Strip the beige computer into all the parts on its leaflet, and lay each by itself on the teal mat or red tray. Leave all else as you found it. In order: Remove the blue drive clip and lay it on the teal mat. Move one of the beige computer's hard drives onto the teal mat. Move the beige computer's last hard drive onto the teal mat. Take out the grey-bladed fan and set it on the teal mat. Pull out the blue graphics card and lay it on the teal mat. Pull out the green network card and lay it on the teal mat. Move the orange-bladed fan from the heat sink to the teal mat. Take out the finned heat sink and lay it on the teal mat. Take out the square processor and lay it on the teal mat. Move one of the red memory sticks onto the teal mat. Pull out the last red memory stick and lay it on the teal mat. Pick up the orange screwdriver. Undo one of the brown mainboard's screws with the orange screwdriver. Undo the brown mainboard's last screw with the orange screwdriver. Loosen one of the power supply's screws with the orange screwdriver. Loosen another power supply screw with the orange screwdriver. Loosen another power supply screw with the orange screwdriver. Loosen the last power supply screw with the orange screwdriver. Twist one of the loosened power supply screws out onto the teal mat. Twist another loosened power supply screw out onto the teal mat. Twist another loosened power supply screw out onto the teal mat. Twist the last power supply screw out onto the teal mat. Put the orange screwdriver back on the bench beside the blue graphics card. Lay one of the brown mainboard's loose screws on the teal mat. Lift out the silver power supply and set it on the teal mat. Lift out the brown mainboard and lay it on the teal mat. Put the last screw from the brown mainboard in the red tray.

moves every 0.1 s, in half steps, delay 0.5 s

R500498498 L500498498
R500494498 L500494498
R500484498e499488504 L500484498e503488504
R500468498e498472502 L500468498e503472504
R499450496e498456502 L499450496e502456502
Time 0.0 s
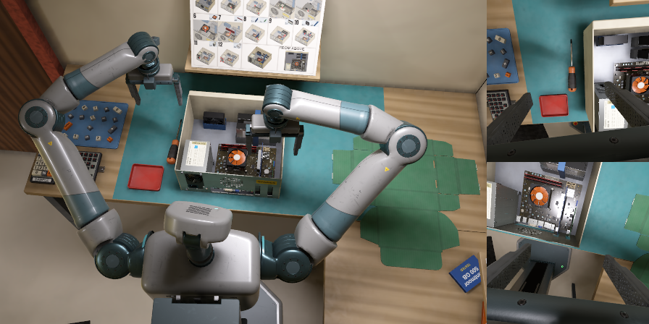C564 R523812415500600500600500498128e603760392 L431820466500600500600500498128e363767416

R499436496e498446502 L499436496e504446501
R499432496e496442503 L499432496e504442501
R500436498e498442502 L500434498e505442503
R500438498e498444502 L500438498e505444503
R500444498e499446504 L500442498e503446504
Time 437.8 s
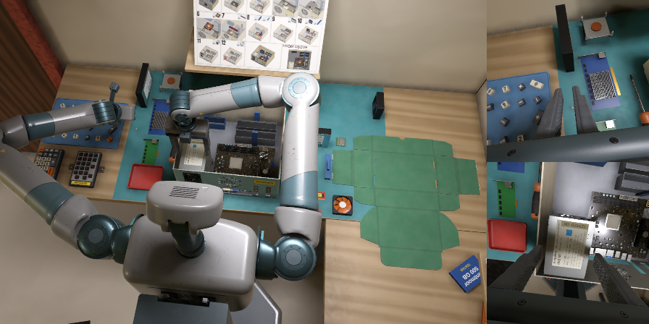C564 R458842432501600500599499488091e541757427 L395860485507582557599500489018e326775399

R504546500
R502544498
R502542496
R502542498
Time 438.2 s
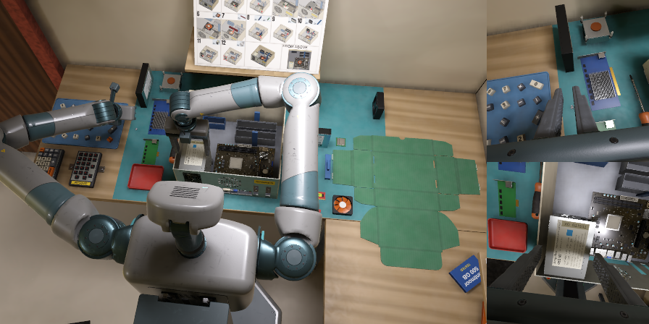C564 R458843432500600500599500489091e541757427 L395860485507582557599500489018e326775399

R502540498
R502530498
hold
hold
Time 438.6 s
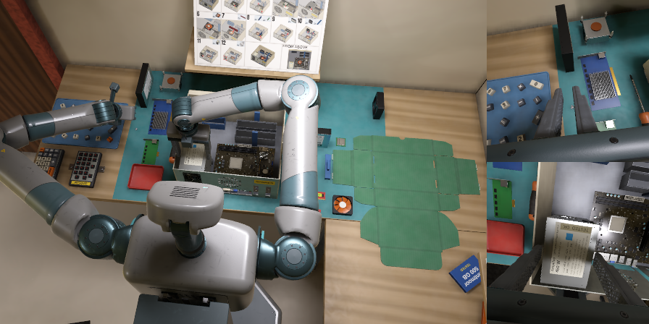C564 R458850432500600500599500489091e541762428 L395860485507582557599500489018e326775399

hold
hold
R502498498500500500460
R502498498500500500460
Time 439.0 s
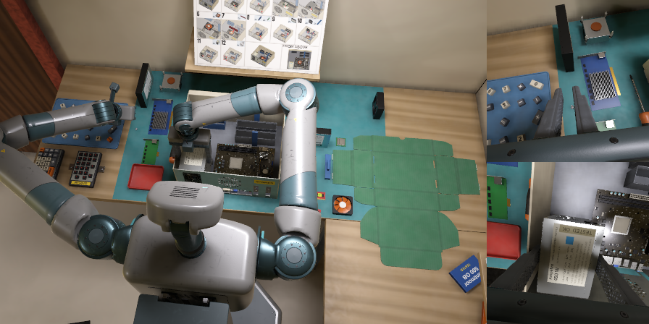C564 R458857432500600500599500489091e540767429 L395860485507582557599500489018e326775399

R502498498500500500460
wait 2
R502498498500500502460
R500498498500500500490
R500498498500500500490
R502498498500500500490
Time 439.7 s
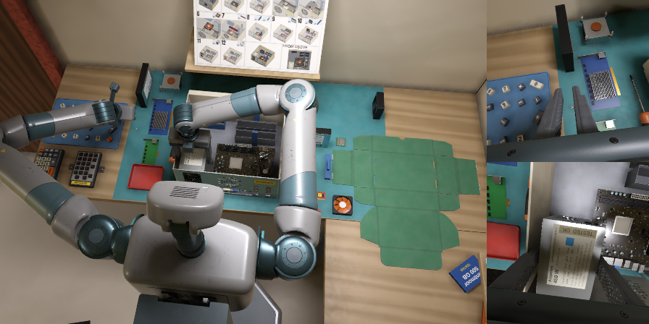C564 R458858432500600501599500489091e540767429 L395860485507582557599500489018e326775399

hold
hold
hold
hold
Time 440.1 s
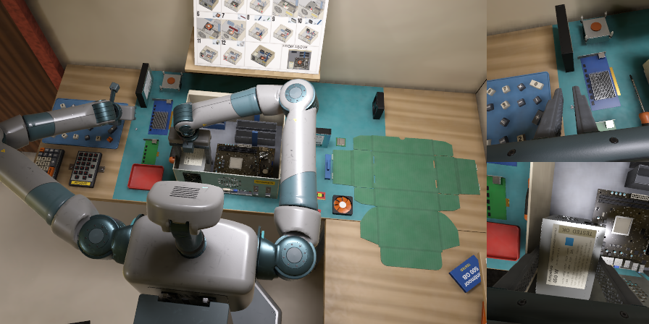C564 R458858432500600500599500489086e540767429 L395860485507582557599500489018e326775399

R502486500
R502470502
R505442506
R505414508
R507386507e515436486
R509372505e514428482
R506360503e514420478
R508360501e513424476
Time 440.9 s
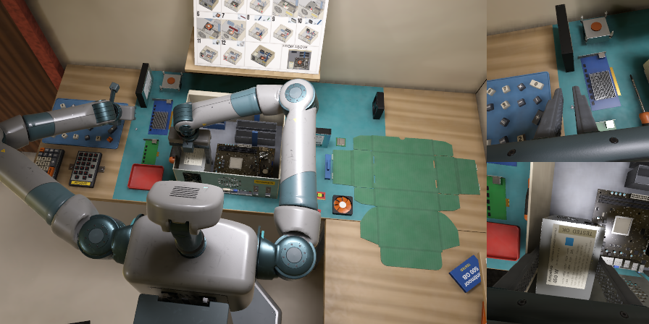C564 R458857432500600500599500489086e540767429 L395860485507582557599500489018e326775399

R520374500e522434477
R538394500e540448477
R573416502e570462476
R605432504e597474471
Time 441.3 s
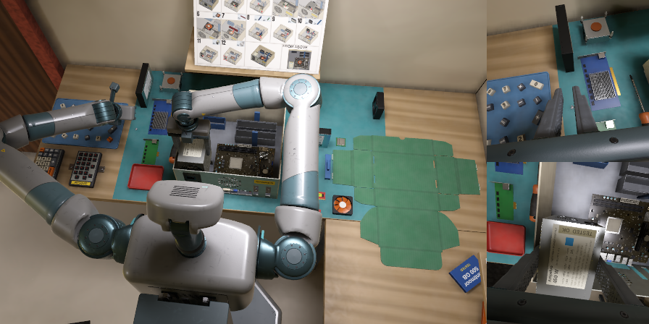C564 R459843434500600500599500489086e542758427 L395860485507582557599500489018e326774399

R630446508e619484465
R644458506e628492457
R648466506e630500453
R647472504e629506447
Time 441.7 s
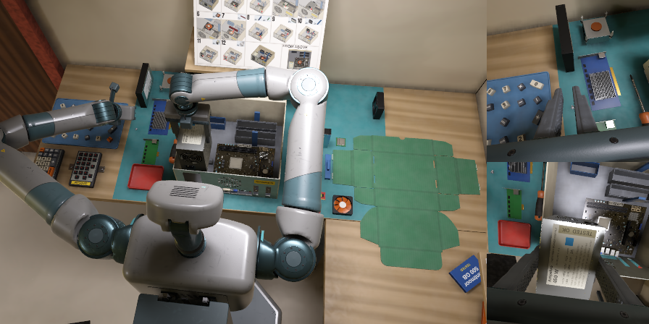C564 R461823434500600500599500489086e546747424 L395860485507582557599500489018e326774399

R649476503e626512444
R649482501e624516438
R651486503e619518432
R651490501e615524429
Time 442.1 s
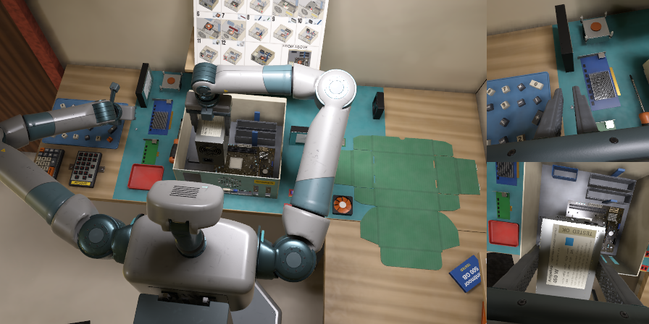C564 R479815436499600500599501489086e563744418 L395860485507582557599500489018e326774399

R651494501e612528423
R651498499e604532422
R649508499e598538421
R647518498500500500500e592542419
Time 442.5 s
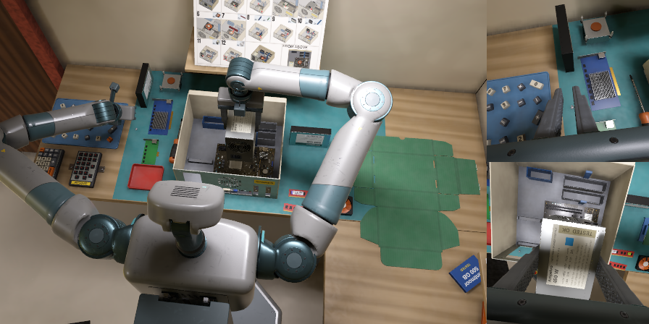C564 R502812437499600500599501489086e583745409 L395860485507582557599500489018e326774399

R641536498e582550424
R629554498e573554429
R600582497e555560450
R568606496e539562468
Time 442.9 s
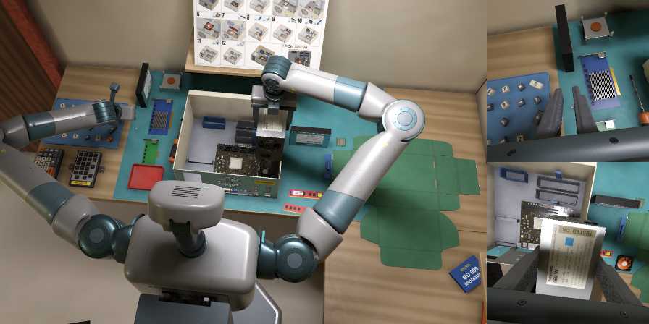C564 R526812438499600500599501489086e602749398 L395860485507582557599500489018e326775399

R536626496e521564490
R514636496e510564503
R502636498e503566512
R498632496e500562514
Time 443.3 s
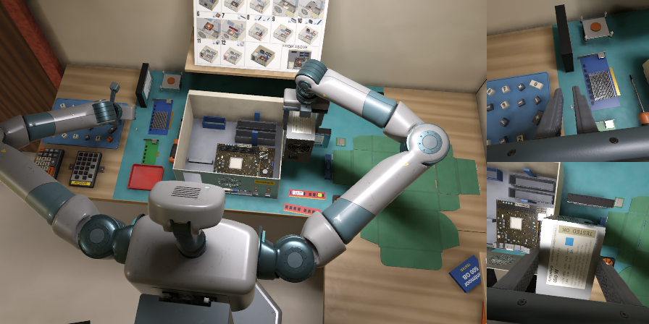C564 R548817438499600500599501489086e616757385 L395860485507582557599500489018e326775399

R498610496e494552517
R498584496e494542515
R498556496e495528511
R498536496e493520511
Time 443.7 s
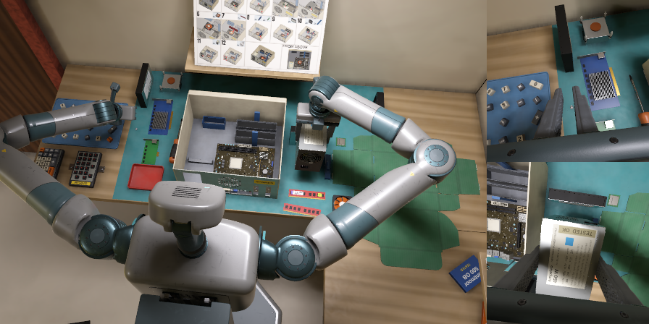C564 R557837438499600501599501489086e621767380 L395860485506582557599500489018e326775399

R498518496e497514506
Re495504507
hold
hold
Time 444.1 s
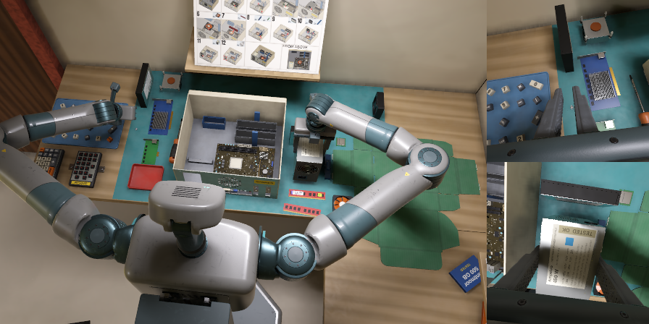C564 R557857438499600500599501489086e621776382 L395860485506582557599500489018e326775399

hold
hold
R500492498500500500500
hold
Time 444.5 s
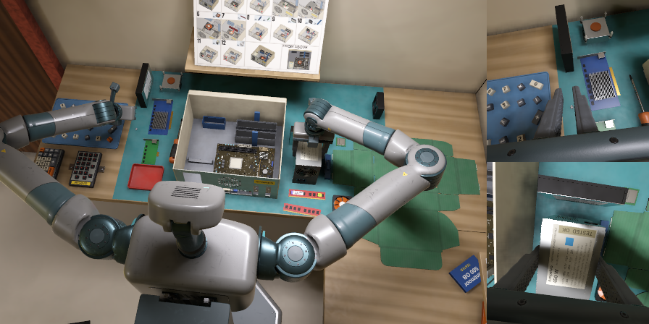C564 R557861438500600500599500489086e621778383 L395860484507582557599500489018e326775399

hold
hold
hold
hold
hold
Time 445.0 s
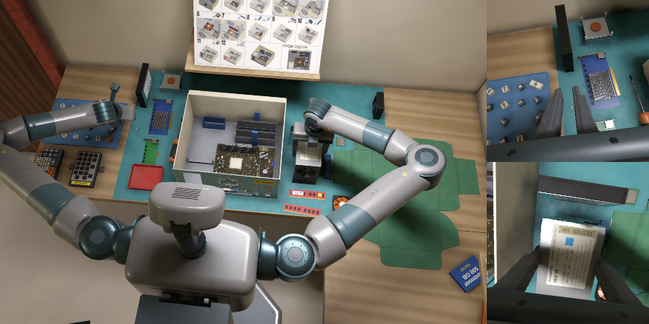C564 R557861438500600500599500489086e621778383 L395860485506582557599500489018e326775399

hold
R500492496500500500524
R500498496
R500500496
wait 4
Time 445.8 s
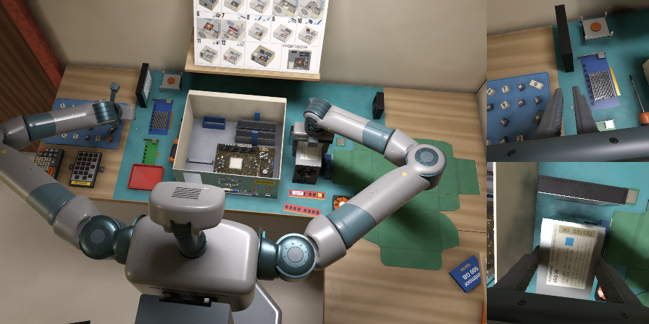C564 R557861438500600500599500489097e621778383 L395860485506582557599500489018e326775399

R500494498
R500476498
R500454498
R498432498
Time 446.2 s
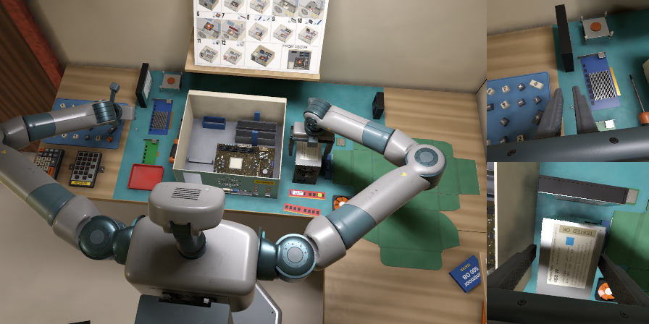C564 R557861438500600500599500489110e621778383 L395860485507582557599500489018e326775399

R488420497
R460420500
R426428504500500500460e459458549
R394444508500500500460e440458571
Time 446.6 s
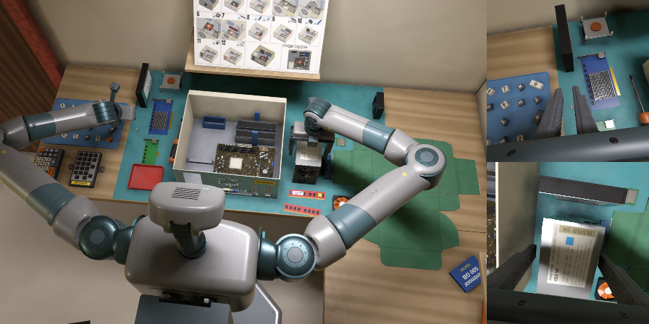C564 R557860438500600500599500489110e621778383 L395860485507582557599500489018e326775399

R372462510500500500460
R360476508500500500475
R354488506
R354496504e394488594
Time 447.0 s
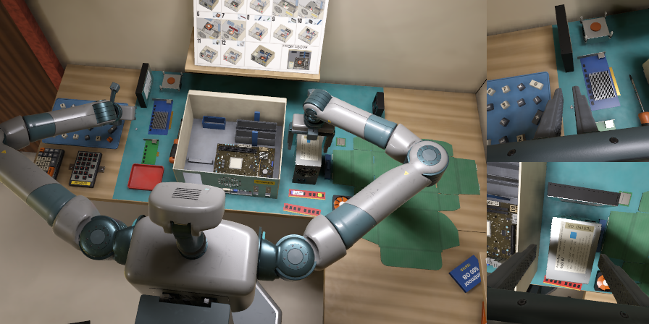C564 R554848438500600500599500489110e620773383 L395860484506582557599500489018e326775399

R353502502e391492589
R353506500e387494583
R355508500e380498578
R367504499e391496565
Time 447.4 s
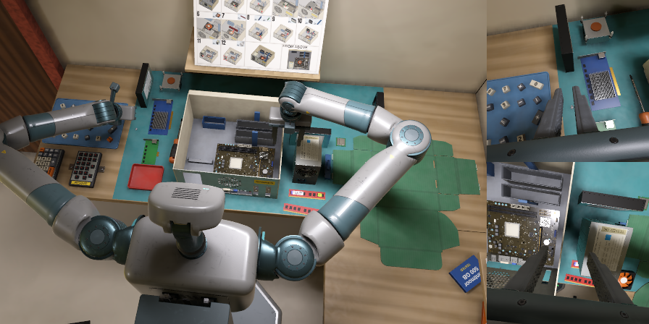C564 R534842440500600501599500489070e610767395 L395860485506582557599500489018e326775399

R387500499
R425496496
R459496497
hold
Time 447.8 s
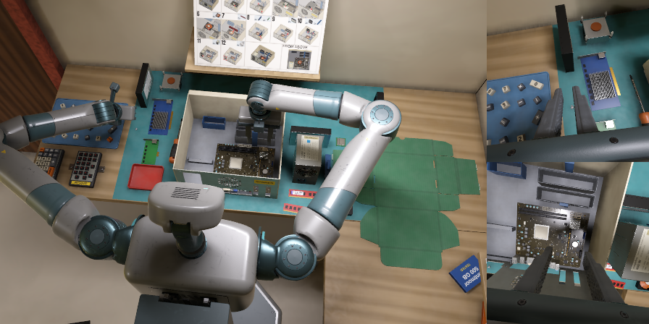C564 R511842441500600500599500489055e592765410 L395860485506582557599500489018e326775399

hold
hold
hold
R502530498
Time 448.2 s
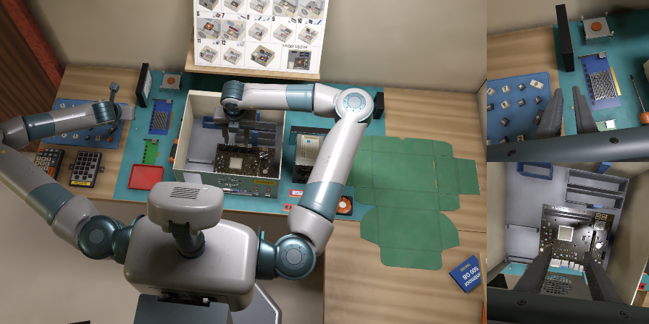C564 R494843441500600500599500489055e576764419 L394860485507582557599500489018e326775399

R502564498
R502602498
R502622498
R502630498
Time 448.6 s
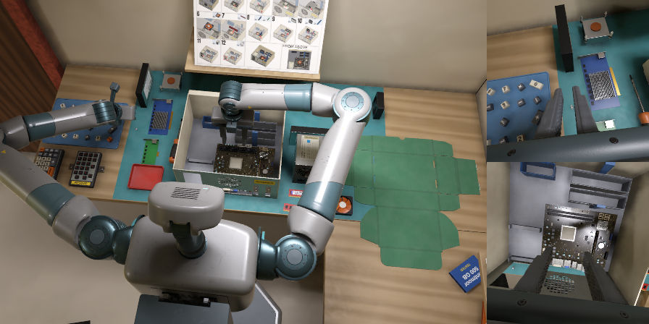C564 R493843441500600501599500489055e575764420 L395860485507582557599500489018e326775399

R502628496e491580509
R502608496500500500500e491566507
R502588496
R502568498
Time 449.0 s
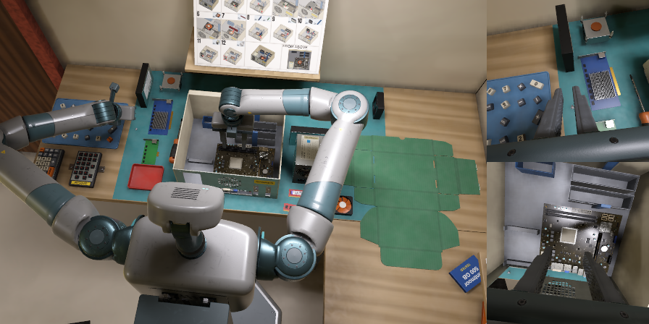C564 R493853441500600500599500489055e574769421 L395860484507582557599500489018e326775399

R502558498
R502552498
R500548498
R500534498
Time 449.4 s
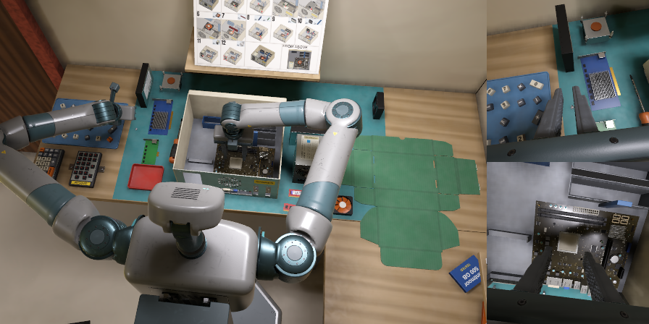C564 R493872441500600500599500489055e573782422 L395860485507582557599500489018e326776399

hold
R502506498
hold
hold
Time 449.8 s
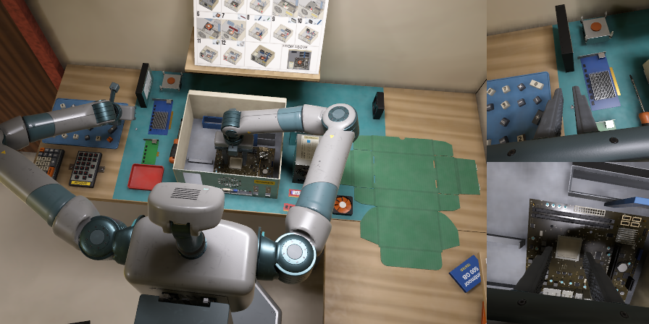C564 R493882441500600500599500489055e572788423 L395860485507582557599500489018e326776399

hold
hold
R502500498
R502504498
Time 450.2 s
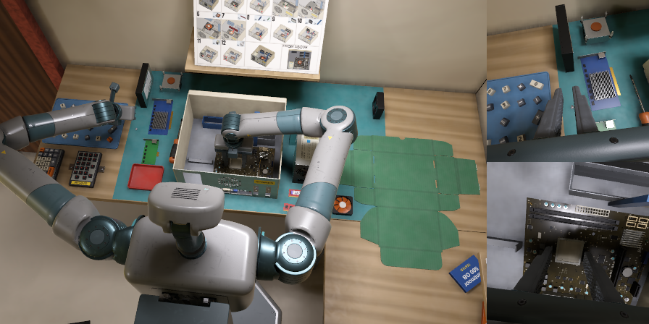C564 R493886441500600500599500489055e571791423 L395860485507582557599500489018e326776399

R502508498
R502510498
R502508498
hold
R502498498
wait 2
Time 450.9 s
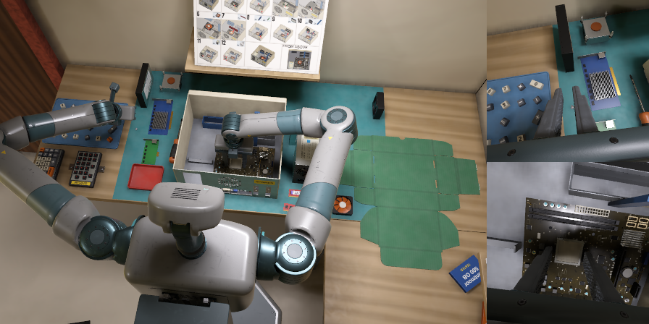C564 R493886441500600500599500489055e571792423 L395860485507582557599500489018e326776399

hold
hold
hold
R502498498500500502460
R502498498500500502460
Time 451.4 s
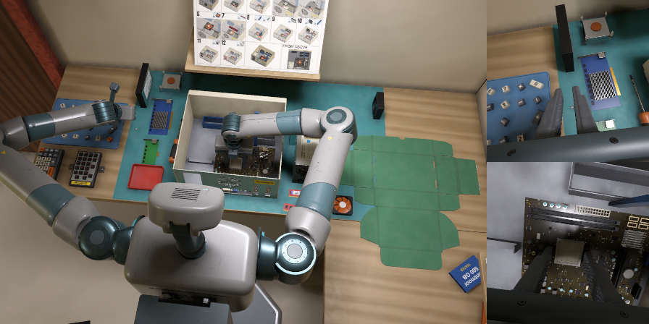C564 R493887441500600500599500489055e571792423 L395860485507582557599500489018e326776399

R502498498500500500460
R500498498500500500490
R500498498500500502490
R500498498500500502490
hold
R500496498
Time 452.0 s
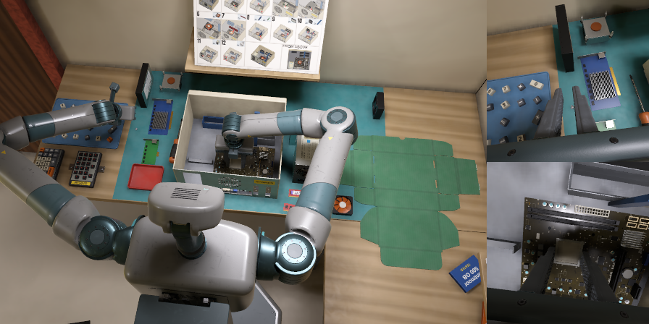C564 R493887441500600500599500489045e572792423 L395860485507582557599500489018e326776399

R500494498
R500490498
hold
R500490498
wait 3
R500480496 Le503492506
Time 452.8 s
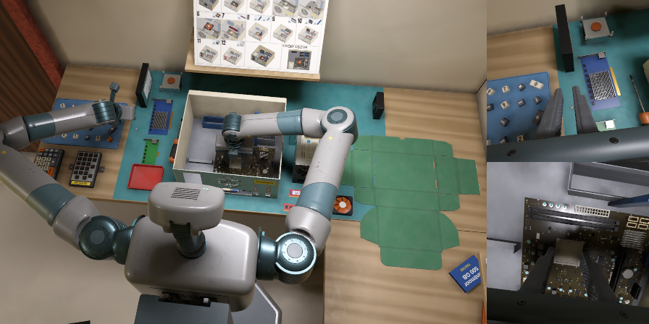C564 R493887441499600500599501489046e572792423 L395860485507582557599500489018e326776399

R500464496
R500438498
R502418498
R504398498
R506390497
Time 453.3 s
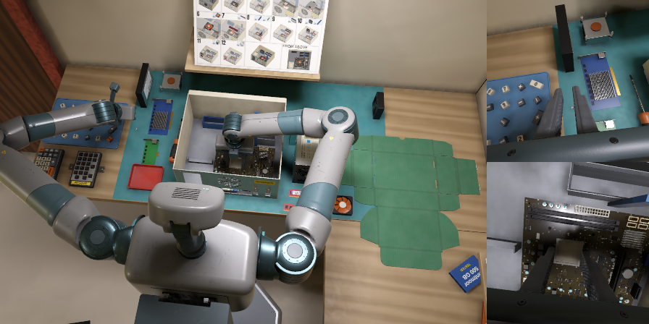C564 R493886441499600500599501489046e572792422 L395860485507582557599500489018e326776399

R502384502
R501380506
R503372510e497424494
R511368507e509418487
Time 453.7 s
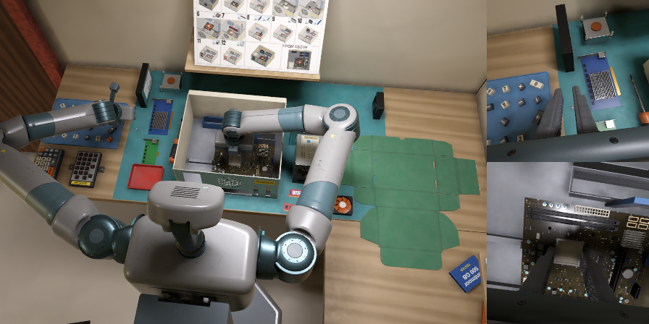C564 R492879441499600500599501489046e573787422 L395860485507582557599500489018e326775399

R538374496e531422474
R567388484e556438462
R601410483e583454446
R621432488e598472437
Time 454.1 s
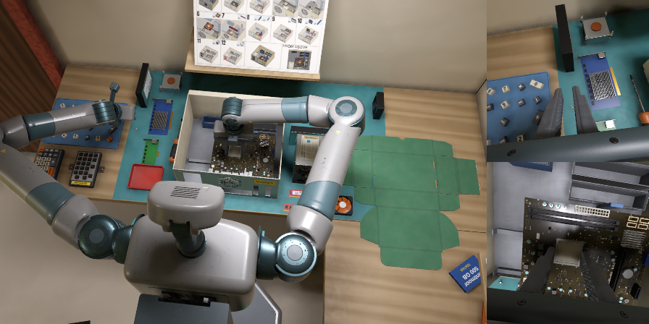C564 R493862442499600500599501489046e574777422 L395860485507582557599500489018e326775399

R635454503e601488432
R641472516e595502433
R642484530e583506436
R639492541
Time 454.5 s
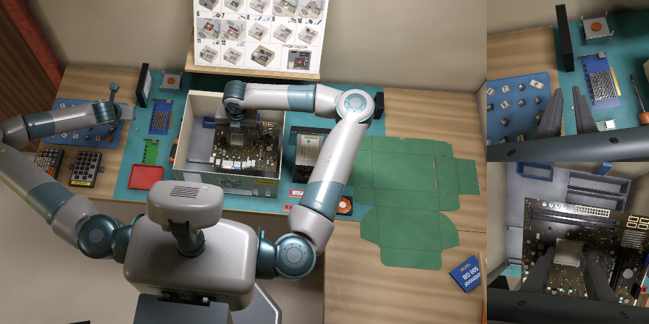C564 R497842442499600500599501489046e579765418 L395860485507582557599500489018e326774399

R636496549
R635500557
R632504564
R629508570
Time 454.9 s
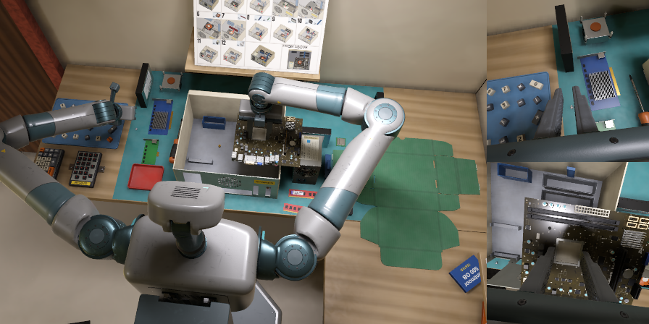C564 R516834442498600500599502489046e595761407 L395860484507582557599500489018e326774399

R625510575e517516486
R624512579e506514497
R620514583e497514506
R616514588e488514515
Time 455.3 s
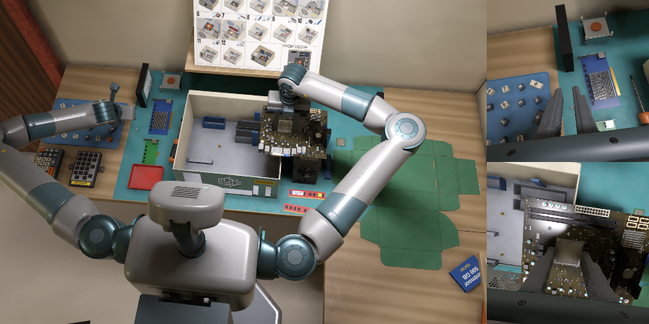C564 R538834450498600500599502489046e607764398 L395860485507582557599500489018e326775399

R615516590
R609516590
R598518582
R584516571
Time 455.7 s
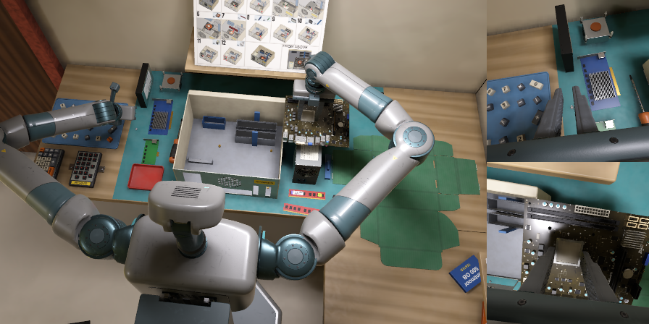C564 R558836461498600499599502489046e611767394 L395860485507582557599500489018e326774399

R555510546
R531502525
hold
R502494502
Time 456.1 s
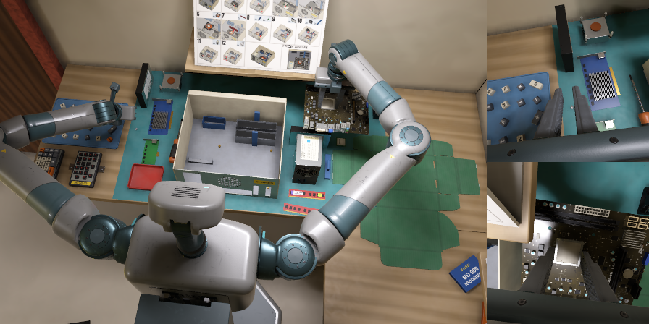C564 R576839475498600499599502489046e609770396 L395860485506582557599500489018e326775399

hold
hold
hold
hold
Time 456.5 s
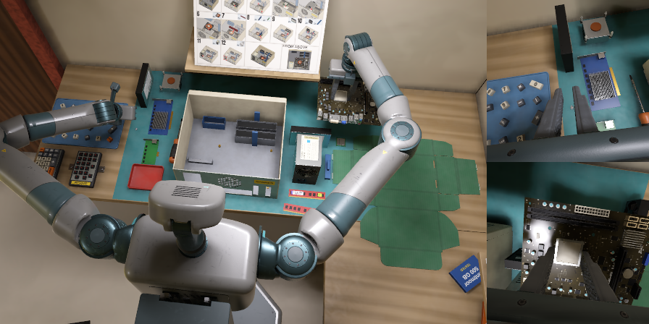C564 R587841485498600500599502489046e606772400 L395860485506582557599500489018e326775399

R498496496
hold
hold
R498494498
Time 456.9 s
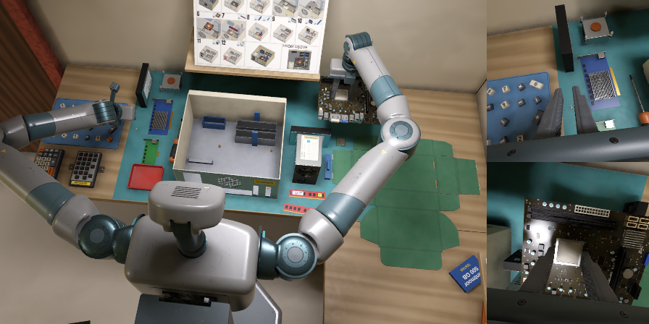C564 R587841485499600500599501489046e605772401 L395860485506582557599500489018e326775399

hold
hold
hold
B501500500
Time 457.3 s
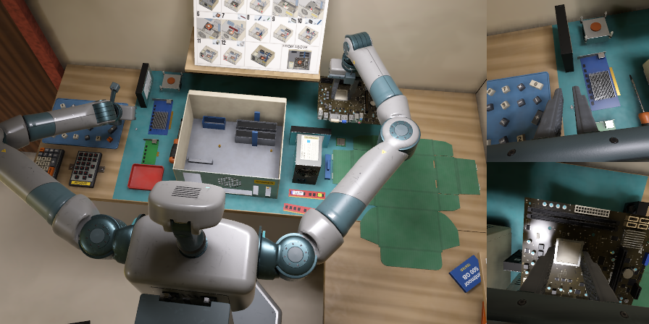C564 R587841485499600500599501489046e605772401 L395860485506582557599500489018e326775399

B507500500
B518500500
R502498502498500498500 B530501500
R501504506 B537501500
R500502504 B539501500
B534501500
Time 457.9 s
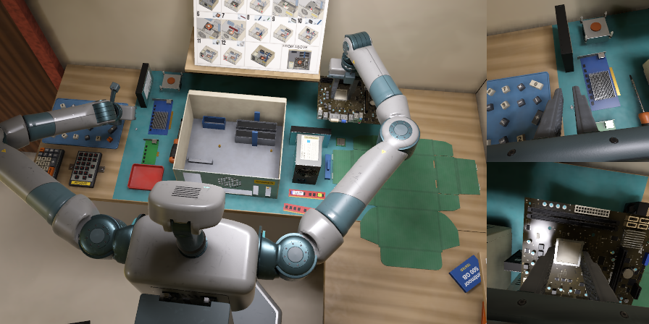C564 R587841485499600500599501489046e605772401 L395860485506582557599500489018e326775399

B523501499
hold
hold
hold
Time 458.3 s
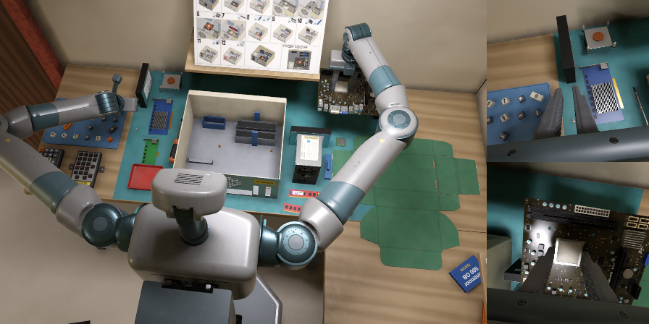C564 R588841496499600500599501489046e605772413 L396860496506582557599500489018e327775411

hold
hold
hold
hold
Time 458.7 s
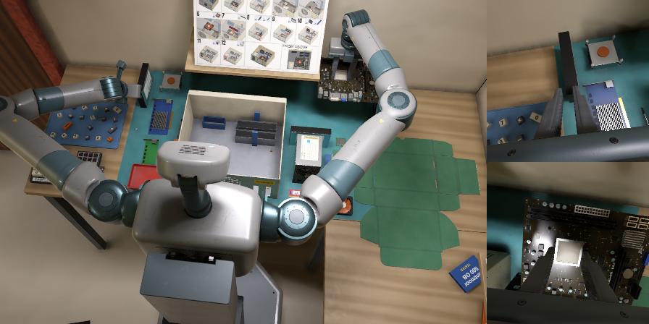C564 R589842508499600499599500489046e607772422 L397861507507582556599500489018e327775420

hold
hold
hold
hold
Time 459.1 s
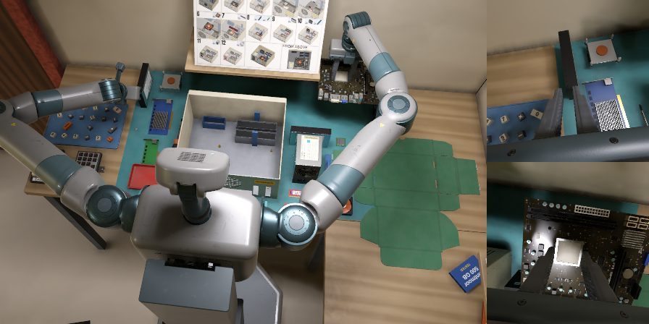C564 R589841506499600500599501489046e606772422 L397860505507582557599500489018e328775420

hold
L500498498
hold
hold
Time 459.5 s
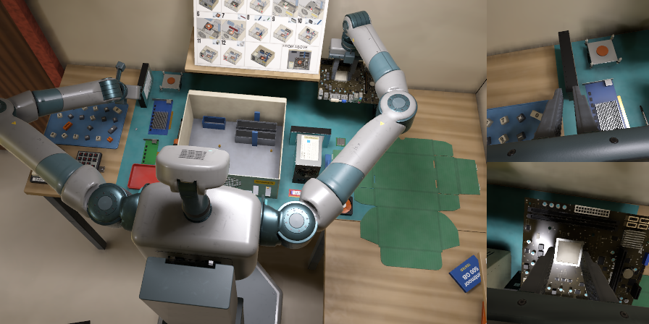C564 R589841506499600500599501489046e607772422 L397860506507582557599500489018e328775420

R500518496
R500552496
R499590494
R499616494
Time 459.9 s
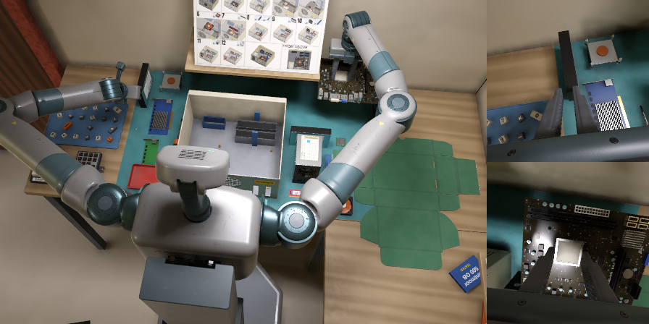C564 R589841506499600500599501489046e607772422 L397860506507582557599500489018e328775420

R499630494
R499638494
R497638494
R497634492
